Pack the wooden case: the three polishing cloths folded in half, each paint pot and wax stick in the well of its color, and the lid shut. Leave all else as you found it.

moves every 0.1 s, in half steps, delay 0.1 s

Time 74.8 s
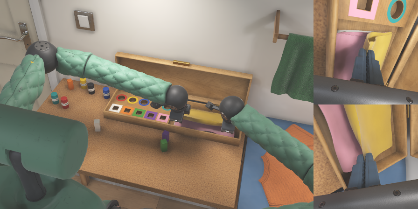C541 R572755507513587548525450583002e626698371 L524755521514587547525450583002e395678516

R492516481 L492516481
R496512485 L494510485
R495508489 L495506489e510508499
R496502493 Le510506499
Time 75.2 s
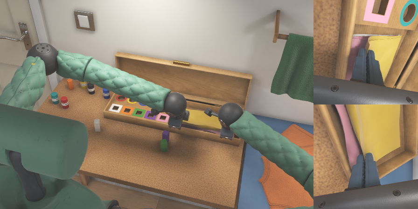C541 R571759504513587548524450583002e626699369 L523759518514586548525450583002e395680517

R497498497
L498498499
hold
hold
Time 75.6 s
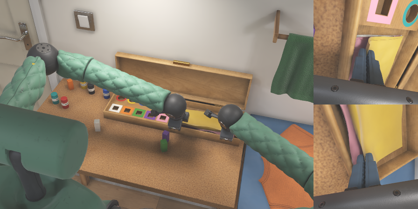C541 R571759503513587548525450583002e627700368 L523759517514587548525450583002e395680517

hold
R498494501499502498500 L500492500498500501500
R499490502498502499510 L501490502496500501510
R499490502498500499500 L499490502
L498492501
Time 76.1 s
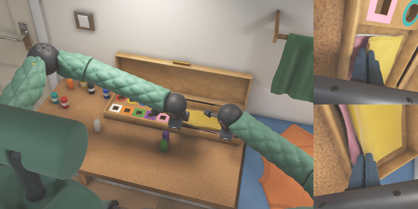C541 R571759503514587547525451583011e626699369 L523759517514587547525451584007e395680517

R497492497 L498490499
R496488495500500500503 L499488496
R496480493498500501500 L496482493498498499500
R495472489496500501503 L494474487496500499506
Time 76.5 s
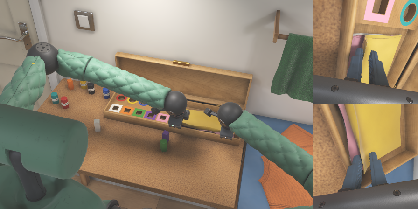C541 R571758503514587547525451584015e626699369 L523758517514587547525452584012e395679517

R491462484492500502500 L491464484492500502500
R488456481488500503510 L488458481487500504516
R481452478483500505500e495480520 L481452478483500505500e491482498
R475450478479500506508e495476533 L475450478479500506508e485486500
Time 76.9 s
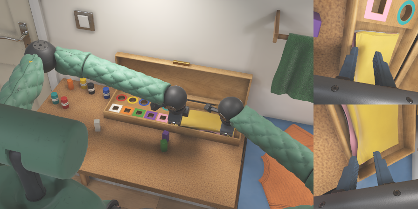C541 R569751500513590542525456586028e627697369 L522751515512590541525457587028e393677516

R468454482477500507500 L469454480477500507500
R467462487477500507500 L468462484477500507500
R476478490485500504500 L477478492485500504500
hold
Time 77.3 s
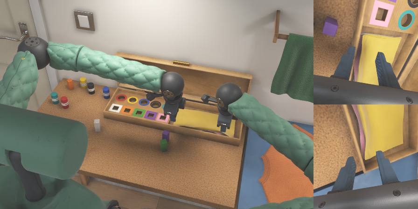C541 R564743497508596528527471592036e626692375 L516742511508596527527472592036e388674517

R499496498
hold
L498496499
hold
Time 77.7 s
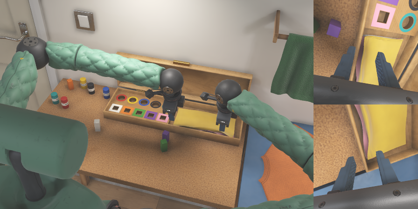C541 R563742496507596525527473592036e625692375 L516742510507597524527475593036e387674517

R496498507498500499500 L487496500
R498500521492500500500 L471498500498496501500
R495504539488500503500 L451498502496494501500
R490510553485500504500 L432498503494492500500e447508503
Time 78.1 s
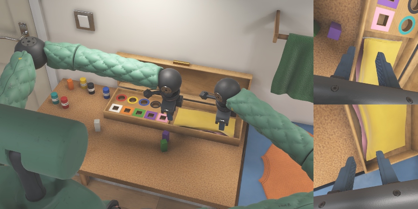C541 R563742499507597523527476593036e625692379 L513742511507597524526475593036e385674517

R484518561483500505500 L422496504494490500500e438506501
R482526561485498504500 L418496503492490500500e435510500
R484536553487500504500 L420498503492490502500e437514499
R487544541490500503500 L421498502492490502500e437514498
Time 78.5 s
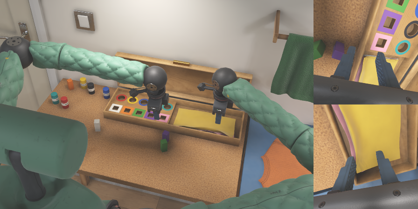C541 R561746511504599512528488595036e620693394 L498742512505598520520479596036e371674517

R491546528494500502500 L421498500492490500500e434512494
R496540514 L421498502492490500500
R496532499 L420496503492490502503
R496524487 L420498503492490502500
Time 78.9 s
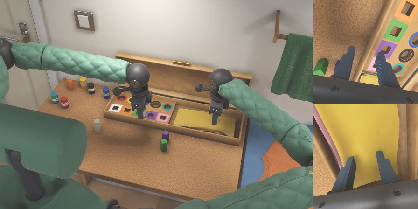C541 R559756517502600506528493596036e617696402 L482742513504599515513485598036e355675516

R494516481 L420498505492490500500
R492508479 L422498504492490500500e435508484
R492504479 L422498504492490502500
R494502479 L420496503492488502500
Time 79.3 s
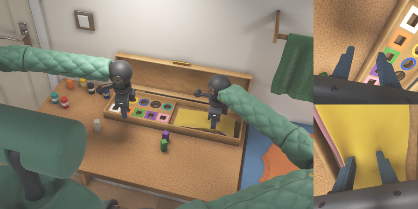C541 R558761514502600507528493596036e618698399 L464742514502600509505491599039e335677511

R493500483 L421498502492490500500
R495496491 L422500504494490500500
R497484497 L426506503494490502500
R500466500e496486514 L436514502494492502500e450510479
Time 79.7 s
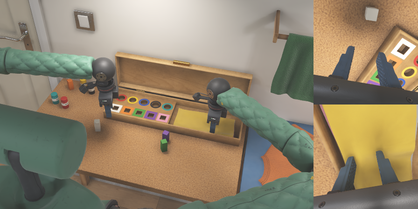C541 R557761511502600507528493596036e619698398 L450742514501600504498496600039e323679507

R498450501498500501500 L446526501494494502500e464514483
R491440498496500501500 L460540499496496501500
R481440493496500499500 L474552497
R474442489496500499500 L484558496
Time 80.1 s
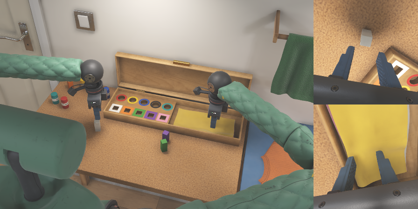C541 R557753511502600506528494596036e619695398 L439748515500600501494499600039e313681503

R467450487494500502500 L491550496500498500500
R463464486494500502500 L495540497
R470480490496500501500 L498524499
L499510498
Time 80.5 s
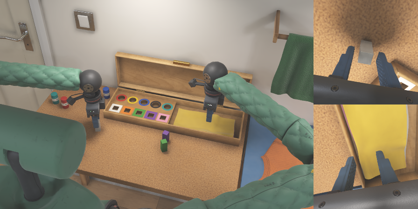C541 R551743509501600502528498596036e618691401 L437758514500600500493500600039e312687502

R497496497
hold
hold
hold
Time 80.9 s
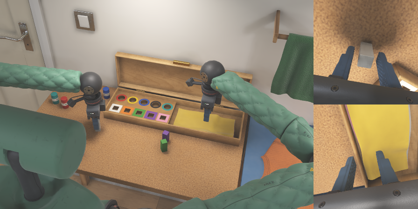C541 R549742509501600501528498596036e617691402 L437760514500600500493500600039e312688502

hold
R499498498
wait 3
R491496496500492500500 L498498499500500500496
R482498495500482500500
R471498492500474500500
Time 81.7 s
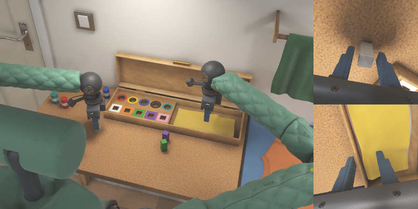C541 R549743508501600501526499597036e617691402 L437760514500600500493500600039e312688502

R464500490500468500500 L499496498500500500496
R461500488500464500500e488498524
R462500490500464500500 L498498499500500500496e503498503
R462498490500464500500e489506526 L498498499
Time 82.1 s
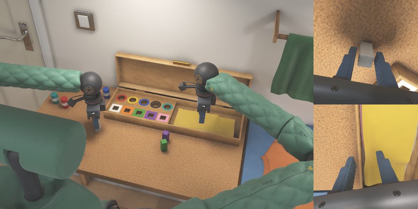C541 R542743507501600501504499600036e617691404 L437760514500600500493500600032e312688502

R459498489500464500500e488512524 L499496498500500500496
R461504488498464501500
R464500490498466501503 L498498499500500500496
R462498490500464500500
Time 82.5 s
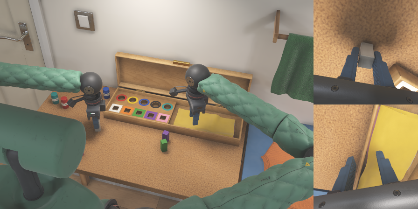C541 R535744505500600501478499598036e615691407 L437760514500600500493500600024e312687503

R461500488500464500500 L499496498499500498496
R461500488500464500500 L499496498
R461500488500464500500
R462500490500464500500
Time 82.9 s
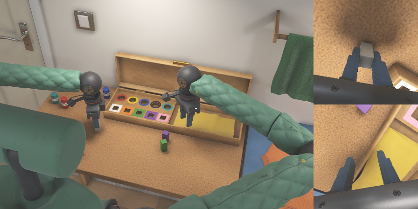C541 R527744503500600501454499589039e613692411 L437760514500600500493500600021e312687502

R462500490498464501500
R462500490498464501500e485500527 Le507502504
R464500490500464500500
R463500488500464500500
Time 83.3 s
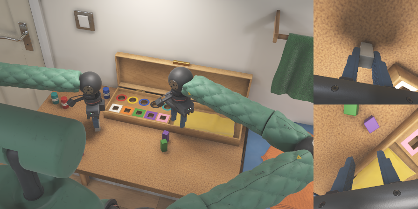C541 R518745501500600500430500571039e611691416 L437760514500600500493500600021e312687502

R463504488500466500500
R466512491500470500500
R471526492500474500500
R477544492500480500500
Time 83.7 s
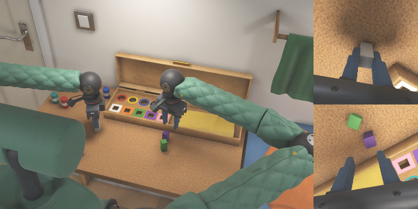C541 R512746500500600500416500555039e609692419 L436760514500600500493500600021e312687502

R486552494500490500500
R492552494500496500500
R496540495
R499522496
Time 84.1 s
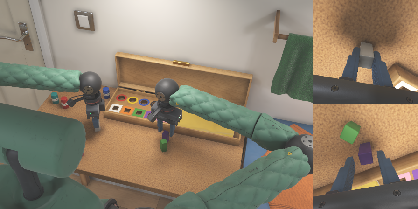C541 R508757499500600500412500547039e607698421 L437760514500600500493500600021e312687502

hold
R499498498
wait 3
L501498498
L503498497
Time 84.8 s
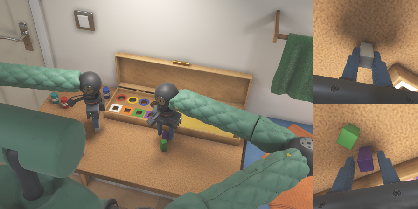C541 R508760498500600500411500547039e607699421 L436760514500600500493500600021e312687502

hold
hold
hold
R501498498500500500496 L499482498502502499500
Re497500505 L500464500
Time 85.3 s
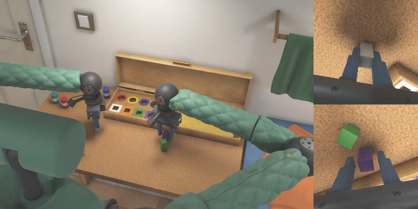C541 R508760498500600500411500547039e607699421 L437760514500600500493500600021e312687502

L502446499501504502500
R499496498500500500496 L503438503501506502500
L507442510501508502500
R499496498500500500496 L514454521500510500500
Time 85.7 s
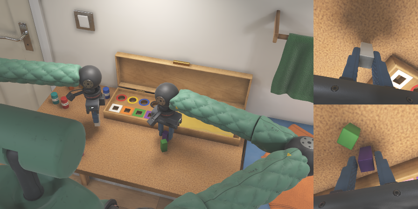C541 R508760498500600500411500547031e607699421 L437751515500600501496499600021e312683502

L523468535500514500500e529490514
R499498498500500500496 L528482546500516500500e539492518
L532492553500518500500
R499498498501500502496 L535494554500520500500
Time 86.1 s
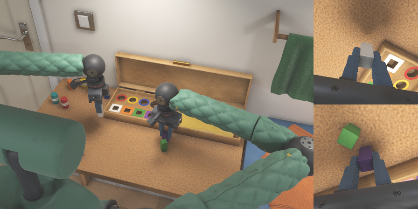C541 R508760498500600500411500547023e607699421 L441744522500600500505500600021e317680504

R499496498 L535494554502520499500
R499496498500500500496 L532496553502518499500
L531502549502518499500e547506520
L527510544502516499500
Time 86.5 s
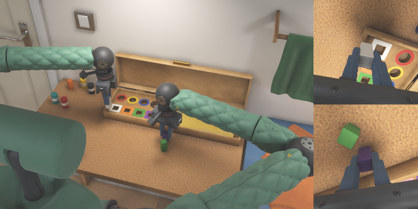C541 R508760498499600500411500546021e608699421 L449744534500600500519500598021e325681508

L519522530502512499500
L509532518
L504530507500502500500
L501524502
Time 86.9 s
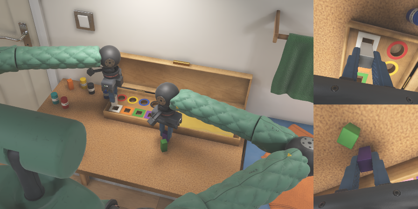C541 R508760498500600500411500547021e608699421 L453749541500600501527500596021e330683510

L499514498
hold
L499496498
hold
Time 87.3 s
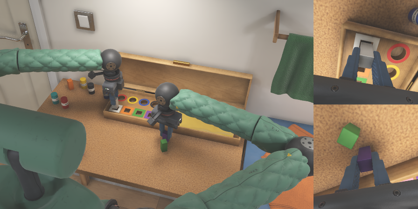C541 R508760498500600500411500547021e608699421 L453752541500600500528500596021e331685511

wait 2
L499498498
L499500498
L499502498
L498504499
L498504499
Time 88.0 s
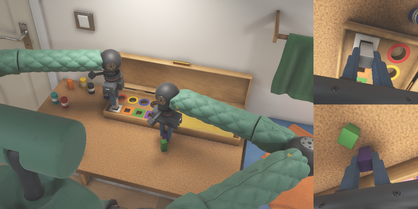C541 R508760498500600500411500547021e608699421 L453753541500600500528500596021e331685511

L499506498
L499506498
L499508498
L499508498
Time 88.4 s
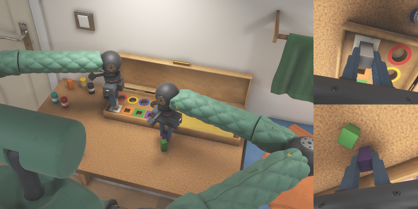C541 R508760498500600500411500547021e608699421 L453755541500600500528500596021e331686511

L499508498
L499506498e509504504
L498506499
L499506498
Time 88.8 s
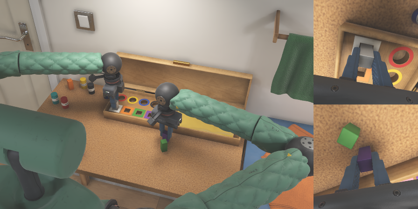C541 R508760498500600500411500547021e608699421 L453757541500600500528500596021e331687511

L499504498
L499502498
hold
hold
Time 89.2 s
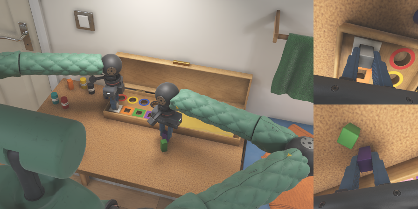C541 R508760498500600500411500547021e608699421 L453758541500600500528500596021e332687511

hold
hold
L498498499
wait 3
L498498499500500500511
hold
hold
L499498498
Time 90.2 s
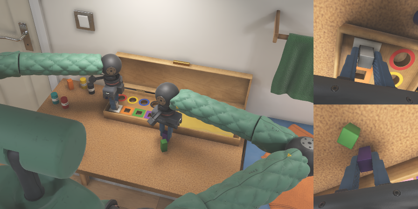C541 R508760498500600500411500547021e608699421 L453758542500600500528500596032e331687511

hold
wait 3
L499476498
L498456499502500499503
L493440498501496498500
